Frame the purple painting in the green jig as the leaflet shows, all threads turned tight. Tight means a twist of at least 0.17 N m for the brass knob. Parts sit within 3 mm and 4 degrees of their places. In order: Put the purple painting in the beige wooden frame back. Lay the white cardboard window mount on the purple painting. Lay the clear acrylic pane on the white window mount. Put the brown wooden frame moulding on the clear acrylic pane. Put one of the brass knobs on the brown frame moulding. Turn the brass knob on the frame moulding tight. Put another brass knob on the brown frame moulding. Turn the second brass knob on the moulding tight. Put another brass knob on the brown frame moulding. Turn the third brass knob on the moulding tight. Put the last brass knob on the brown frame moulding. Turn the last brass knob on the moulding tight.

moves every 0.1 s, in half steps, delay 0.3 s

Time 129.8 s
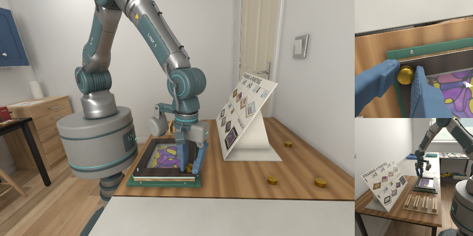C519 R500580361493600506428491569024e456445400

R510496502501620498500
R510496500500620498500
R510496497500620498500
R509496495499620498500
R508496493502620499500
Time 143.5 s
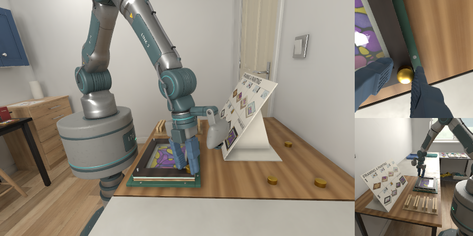C519 R505579356510599492577487437032e454442402

R500486503499500498503
R503472500
R507458499500496500505
R524446498501488502500
R542444497503480503500
R566454498504468505500
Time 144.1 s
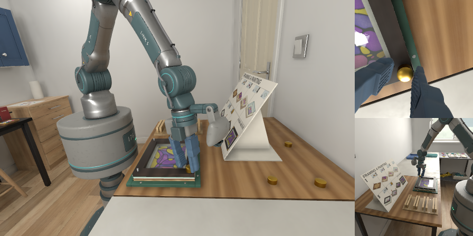C519 R506576356510599492577487437037e452439404

R584468495503460505500
R596484496503454505500
R596496495502452504500
R595508495499450503500
R589516492499450502500
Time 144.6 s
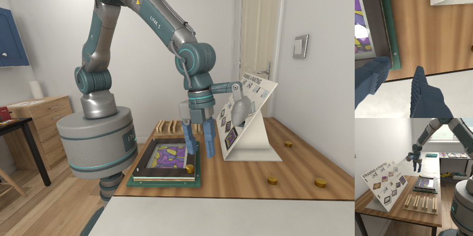C519 R522565354508600497591491459037e459445404

R584524494498448502500
R578528494496446500500
R572526498496442500500
R564520502496440502500
R554514505497438504500
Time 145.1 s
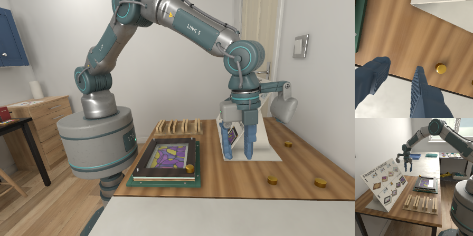C519 R546569352504600500600496504037e474464401

R546510509498438506500
R533506509498446504500
R523508509499458502500
R511506508499474502500
R503508505500488500500
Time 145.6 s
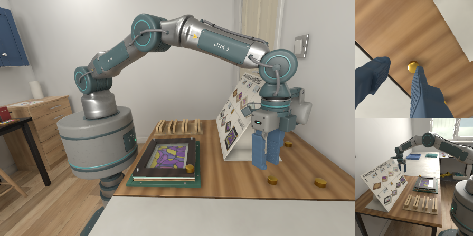C519 R561574353501600500583500556037e483483400

R499504504500496500500
hold
hold
hold
R497508503
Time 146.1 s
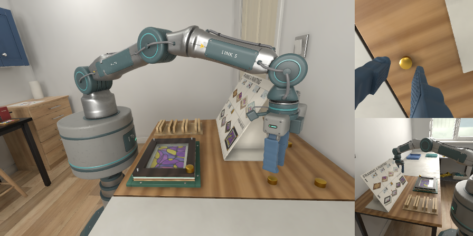C519 R564577354500600500572500570037e485487401

R497522503
R497538503
R497542500
R494538500
R494528500
R494516500
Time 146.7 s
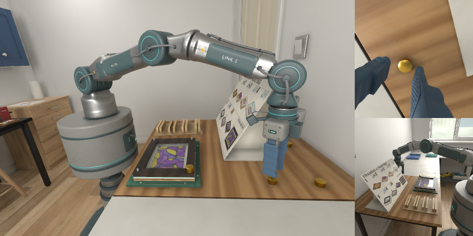C519 R564583354500600500572500569037e485492400

R496510501
hold
R497498503
R497496503500500500491
hold
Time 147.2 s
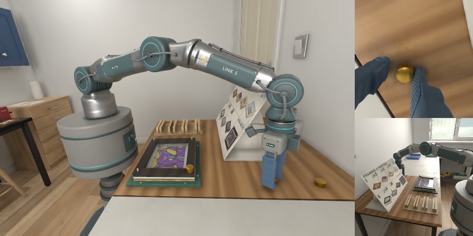C519 R563589353500600500572500569037e486494400

hold
hold
R499496501500500500472
hold
hold
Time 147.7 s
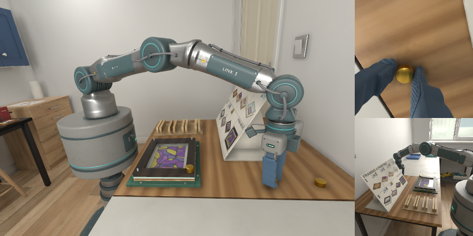C519 R563589353499600500572500569028e486494400

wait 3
R497488503
R496480501
R491466497499498499500
R487458487499494499500
R473458471497482497500
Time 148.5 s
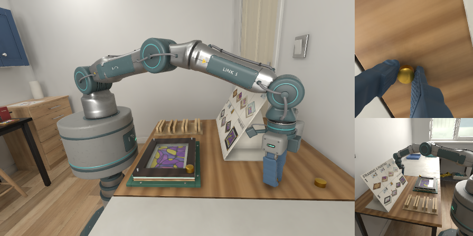C519 R564588353499600500572500569024e486494400

R456466453497470497500
R435476441497458497500
R420484436496446498500
R412484448494438499500
R408478467495432503500
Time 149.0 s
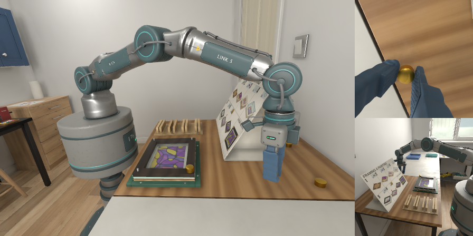C519 R557580345502600499560500580024e479482396

R407470487495428504500
R408466502498428507500
R407462518501426506500
R405462530502424508500
R402464539503424509500
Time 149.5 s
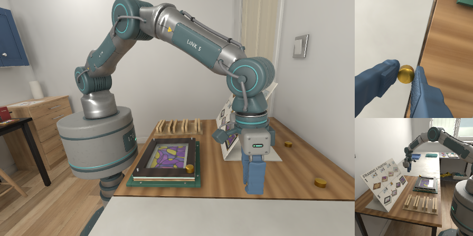C519 R534575335504600497504503600024e467463393

R402466545502424507500
R402468549504424506500
R399472551505426508500
R396478552505426507500
R396482551504426505500
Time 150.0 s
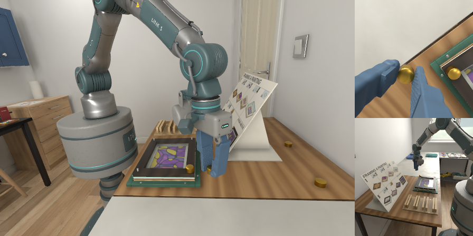C519 R509566344501600499440501580024e452443399

R395488548504428502500
R395494544503430501500
R395502539502432499500
R399508534500438498500
R414512526498448498500
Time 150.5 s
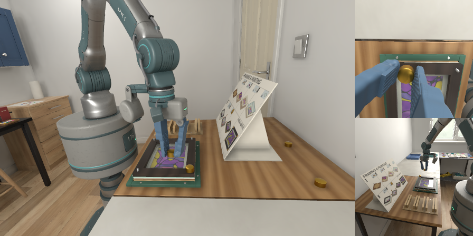C519 R483562356498600502403498526024e438429407

R433514517496460500500
R458514511498476500500
R478512506498488500500
hold
hold
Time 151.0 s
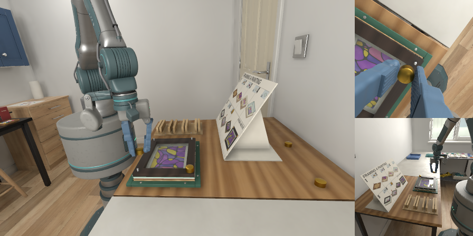C519 R461565363500600500402500479024e428424409

R498498501500500500500
R498498501
hold
R500498502
R500506500
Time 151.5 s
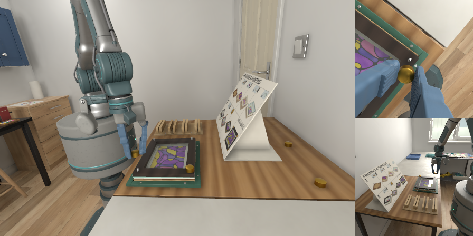C519 R459567363500600500403500475023e428425409

R499518498
R499532496
R500538494
R499534496
R498524500
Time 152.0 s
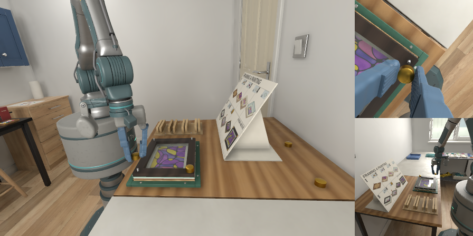C519 R459571362500600500403500476023e430427406

R500514502
R500510502
R500506502
R498504501
hold
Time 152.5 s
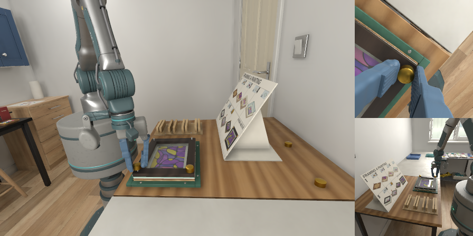C519 R460578362500600500403500476023e433431401

hold
R499500506500548498500
R499500512500596498500
R500500514500618498500
R503498514502620498500
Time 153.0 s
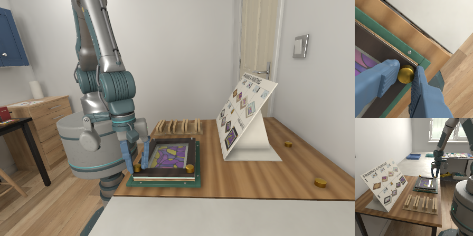C519 R460578362500600500401500487024e433431401

R505498511501620498500
R508500509501620497500
R509500508500618497500
R510500507500618497500
R511500505500620496500
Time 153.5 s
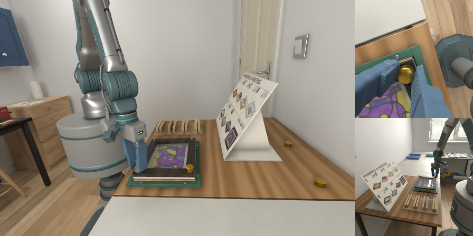C519 R461579365499600500442500581024e435430402

R512500502501620496500
R510498498500620498500
R509500496500618498500
R508500494501618497500
R507500492500618497500
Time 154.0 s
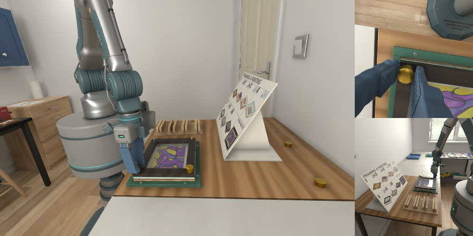C519 R464579365499600500545500589024e436431402

R503500493500620497500
R502500492499620497500
R498500491499620498500
R496500492500618498500
R493500493500618498500
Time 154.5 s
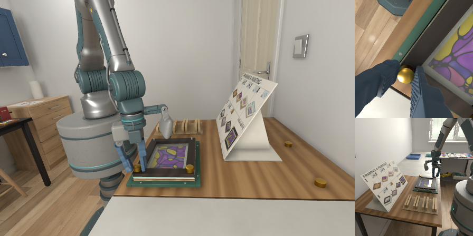C519 R465579362499600500600501503024e437432401

R491500493499620498500
R489500495499620498500
R489500498500620500500
R487500499500620500500
R487500502500620500500
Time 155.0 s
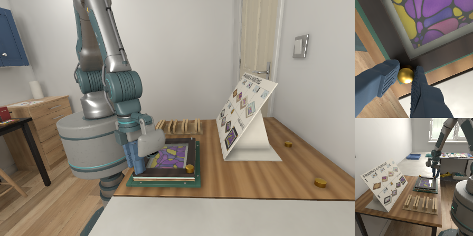C519 R464579360500600501549500413024e436432400

R488500505500618500500
R489500506500602500514
R496498499500522500500
R502498492500434500500
R511498491499386503500
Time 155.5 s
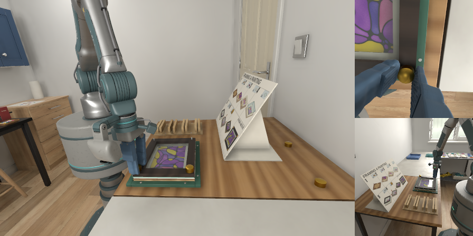C519 R461579360500600500450500413024e434432400

R514496497499378503500
R517496506500378500500
R513498510500378500500
R513498511500378500500
R512498515500378500500
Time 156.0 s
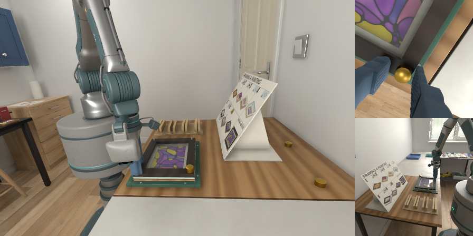C519 R464579359499600500533501406038e436433399

R509496517500378500500
R503496519500378500500
R499496520500378500500
R496498519500380500500
R492498517500380500500
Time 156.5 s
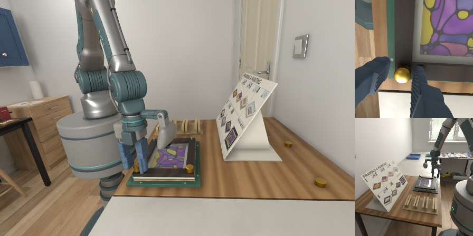C519 R467579362499600500599501487038e437432401

R489498515500378500500
R485498514500378500500
R483498512500378500500
R483498507501378502500
R481498505503378501500
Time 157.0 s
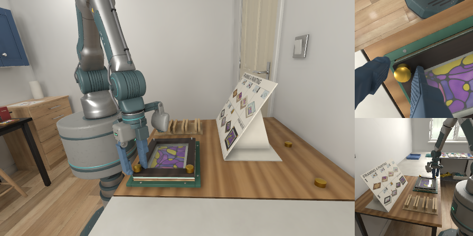C519 R465579366500600500556500583038e436431403

R480498501504378501500
R480496496504378502500
R483496493503378505500
R485498489501378505500
R488498486502380507500
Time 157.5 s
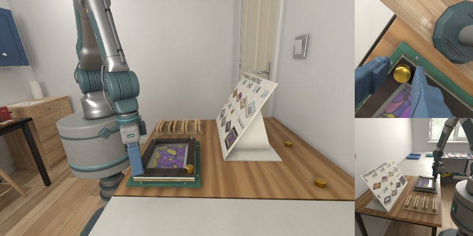C519 R460579366499600503451497587038e434431402

R491498484502380506500
R500498485500378504500
R504500487499386504491
R506498494498428504500
R504498499498472501462
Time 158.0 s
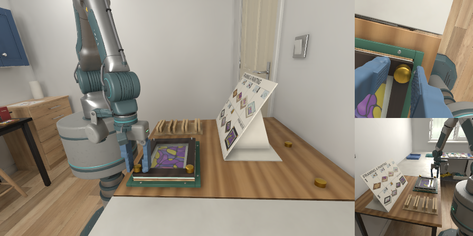C519 R458579362493600500400493495038e435432401

hold
R501498503
hold
hold
hold
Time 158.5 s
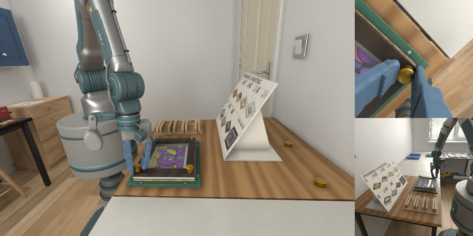C519 R459579361492600497408491463023e437432401

R500496506501548498500
R499496513501596498500
R500496515501618498500
R503496514500618498500
R504496514500618498500
R506496510501616497500
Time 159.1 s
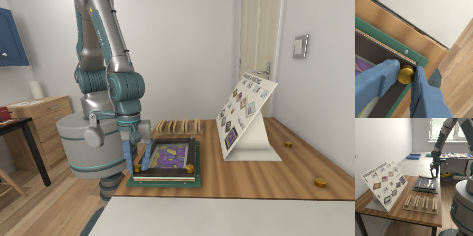C519 R459579363491600500401491505023e437432401

R508496509501616497500
R510496507500616497500
R511496505499616497500
R509496503501616498500
R510496499500616498500
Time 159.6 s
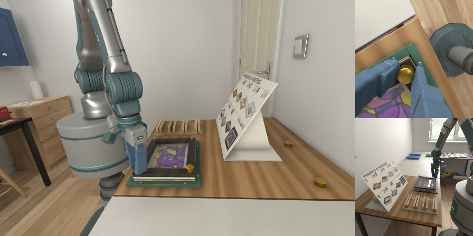C519 R461579365496600508456491590023e436433400

R510496497500616500500
R507496496499618498500
R506496494499618498500
R503496492499616498500
R503496490501616498500
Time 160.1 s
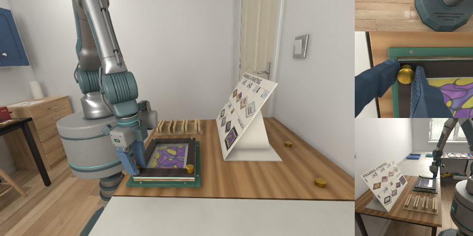C519 R465579365504600507557492582023e435432400

R501496489501616498500
R498496489500616498500
R496496492498614498500
R495496493498612498500
R493496494499612498500
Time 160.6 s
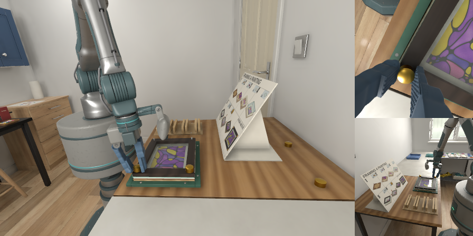C519 R466579362508600500599492491023e434431400

R491496494499612498500
R490496496499610499500
R489496498500610500500
R489496502501614498500
R488496502500614498514
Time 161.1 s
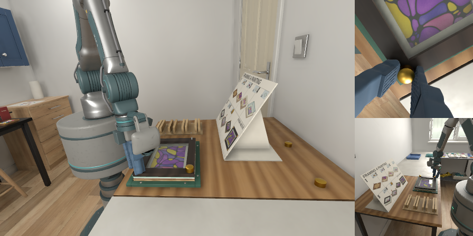C519 R464579359504600493544492411023e435431402

R494494498500550500500
R504494493499460502500
R511494495499402502500
R514496500500386500500
R514496505500386500500
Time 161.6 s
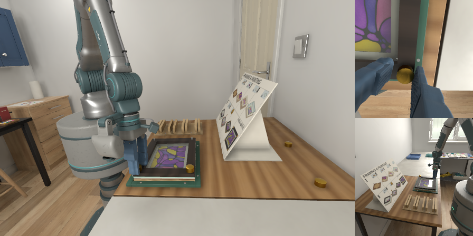C519 R462579359498600492475492404037e436431402

R512498509500388500500
R512498512500390500500
R511498516500388500500
R507498518500386500500
R502498520500382500500
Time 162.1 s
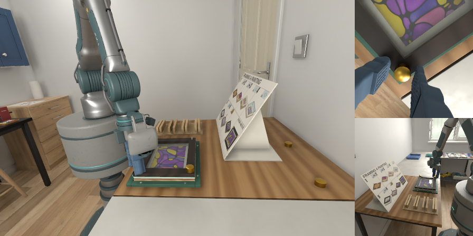C519 R466579359505600494568492427037e435431401

R498498521500380500500
R496496520500380500500
R491498519500380500500
R488498517500380500500
R486498515499380502500
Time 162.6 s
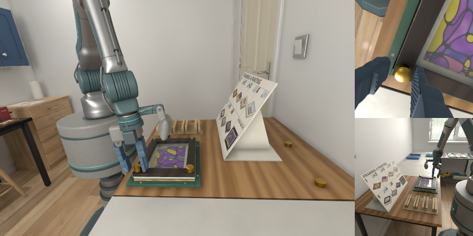C519 R467579363508600502597492523037e435431401

R483496511499380501500
R481498507501380502500
R480498503501382502500
R480498499500382502500
R480496496498380502500
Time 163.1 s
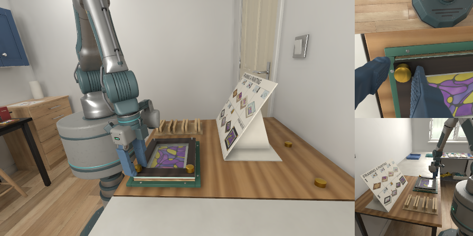C519 R464578367503600508524492597037e435432401

R483498493499380502500
R485498489499380502500
R489498485499382501500
R491498484498382501500
R496498484498380501500
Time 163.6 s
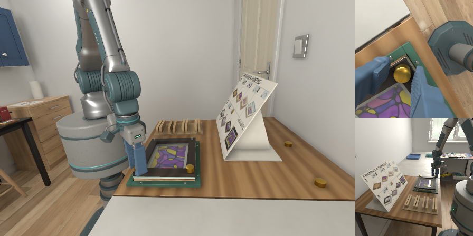C519 R459579365494600506426491567037e436432401

R503498485498380500500
R508496488498396500491
R507498496500440502500
R504498502500480500463
hold
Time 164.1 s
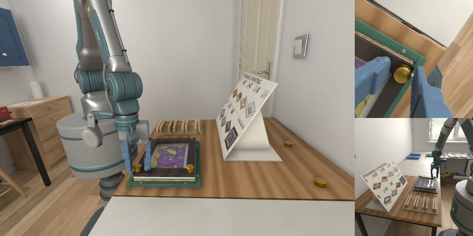C519 R459579361492600497406492466037e436432401

hold
hold
hold
hold
R498498508500548500500
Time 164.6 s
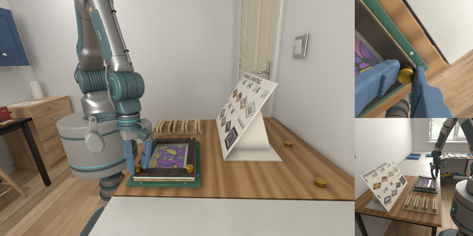C519 R460579361492600496413492451024e436432401

R497498512500596500500
R497498516501618498500
R501498516500620498500
R504498516500622498500
R506498515502620500500
R508498512502620499500
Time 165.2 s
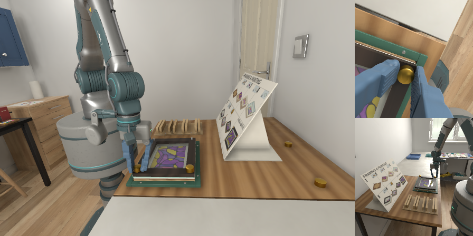C519 R459579363492600502403491524024e436432401

R510498510502620499500
R512498507501620498500
R513498504501620498500
R512498501500620498500
R512498498500618498500
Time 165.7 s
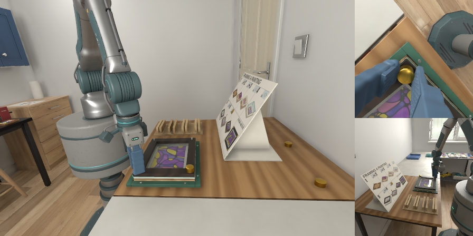C519 R462579366497600508477491597023e436432400

R511498496500618498500
R510498493499620498500
R507498490500620497500
R505498488500618497500
R501498489499618497500
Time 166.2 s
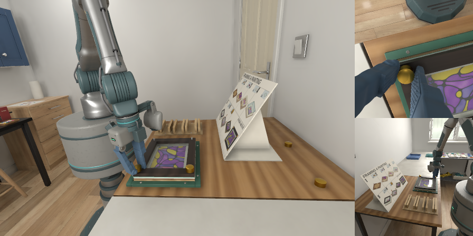C519 R465579365506600506575492565024e435432400

R499498489499618498500
R497498490500616498500
R495498491500612498500
R493498492499610498500
R491498494499608498500
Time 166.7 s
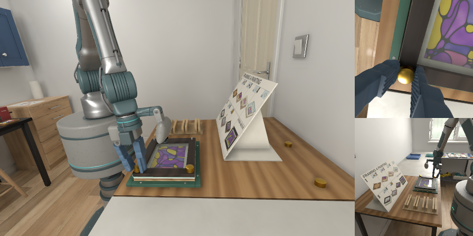C519 R466579361507600497593492465023e434431401

R489498497499608499500
R487498498498610499500
R487498500498612499500
R487498503498616500500
R490498502500576500514
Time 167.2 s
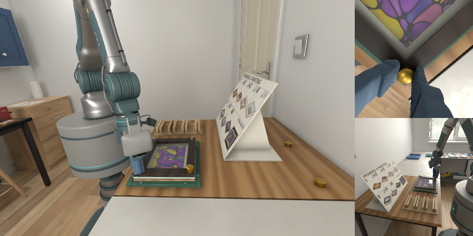C519 R463579359502600492522492403023e435431402

R501496496500488500500
R510494491498416501500
R514494497498388500500
R514496504500386500500
R513498508500388500500
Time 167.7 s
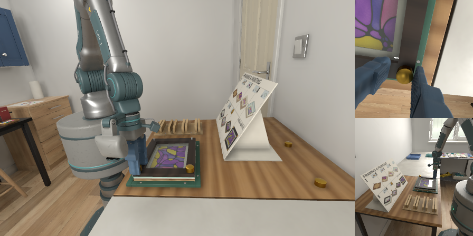C519 R463579358499600492497492400038e436431401

R512498512500390500500
R509498516500388500500
R508496517500386500500
R505498518500384500500
R502498521500382500500
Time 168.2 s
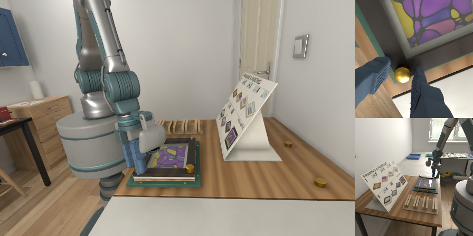C519 R466579360507600495583492445038e435431401

R495498521500380500500
R493496520500380500500
R489498518500380500500
R485498515500380500500
R482498511500380503500
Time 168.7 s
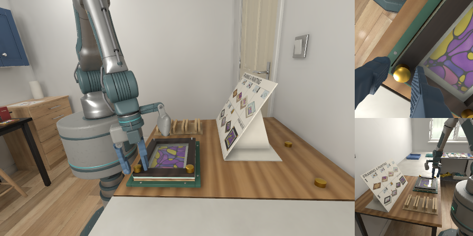C519 R467579365508600504588492547038e435431401

R482498509500380503500
R480498505501380502500
R480498502500380500500
R480496496500380500500
R483496494498380501500
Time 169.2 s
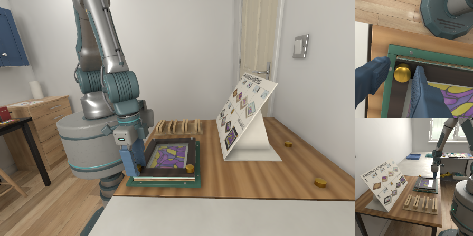C519 R463579367500600509499491600038e435432400

R486498489499382502500
R487498487499382502500
R490498485498382501500
R495498485498380501500
R502498485498380501500
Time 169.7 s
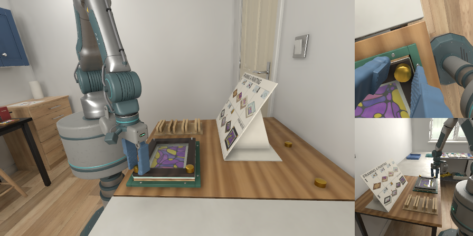C519 R459579364493600505411491545038e436432400

R508498488498386500491
R507498493498424502500
R504498500497470501462
R501498503500496500500
hold
